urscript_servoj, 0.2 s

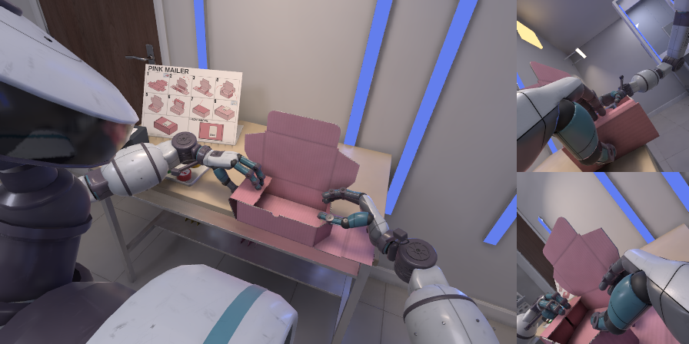R joints 46 52 -22 103 133 -33 -6, 708 -200 886, -3 98 -21, 97 7 22, 47, tips 22 24 153, 30 91 155, 6 92 155. L joints 72 40 -43 92 131 -59 -76, 710 43 865, -1 -73 -68, 2 68 -73, 59, tips 21 -18 153, 30 -98 155, 6 -97 154. Torso joints 358. Base. Camera 43 -249 1445, 76 30 -58, 39 -92 4
servoj([0.8081, 0.9093, -0.3798, 1.8013, 2.3163, -0.5678, -0.1004]) # right
rq_move(155) # right
set_thumb([0.022, 0.024, 0.153]) # right
set_index([0.030, 0.091, 0.155]) # right
set_middle([0.006, 0.092, 0.155]) # right
servoj([1.2651, 0.6955, -0.7493, 1.6005, 2.2897, -1.0376, -1.3324]) # left
rq_move(128) # left
set_thumb([0.021, -0.018, 0.153]) # left
set_index([0.030, -0.098, 0.155]) # left
set_middle([0.006, -0.097, 0.154]) # left
set_torso([0.358])
set_base([0.000, 0.000, 0.0000])

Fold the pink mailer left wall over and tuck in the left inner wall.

servoj([0.8012, 0.8938, -0.3767, 1.7898, 2.3187, -0.5752, -0.1174]) # right
rq_move(145) # right
set_thumb([0.012, 0.020, 0.153]) # right
set_index([0.030, 0.091, 0.154]) # right
set_middle([0.004, 0.092, 0.155]) # right
servoj([1.3570, 0.7189, -0.8380, 1.6398, 2.1722, -1.0113, -1.2100]) # left
rq_move(129) # left
set_thumb([0.021, -0.019, 0.153]) # left
